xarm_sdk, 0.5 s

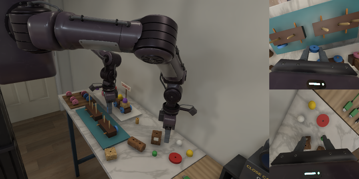R 500 -334 87, 0 0 -100, -73 -69 0, 57. L 391 7 70, 0 0 -100, 31 95 0, 31. Base. Camera 10 -756 604, 53 73 -43, 82 -57 4
right.set_servo_cartesian([499.7, -333.7, 86.9, 179.8, -0.1, -46.8])
right.set_gripper_position(444)
left.set_servo_cartesian([391.2, 6.6, 69.8, -179.9, -0.1, 162.2])
left.set_gripper_position(241)
base.move(0.0, 0.0, 0.0)

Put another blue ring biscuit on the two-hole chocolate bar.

right.set_servo_cartesian([499.8, -333.4, 87.0, 179.8, -0.1, -46.7])
left.set_servo_cartesian([394.9, -39.2, 51.8, -179.7, 0.0, 179.7])
left.set_gripper_position(231)
base.move(0.0, -0.2, 0.0)
